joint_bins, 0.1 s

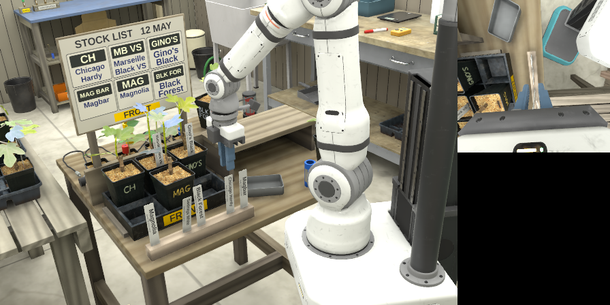R joints 44 -1 136 -1 44 -71, 292 -226 194, 1 -2 -100, -47 88 -2, 19. Torso joints 481. Base. Camera 353 946 822, -5 -89 -45, -99 9 -7

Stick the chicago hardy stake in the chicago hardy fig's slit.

128 132 130 128 122 128 43 128 128 128 128
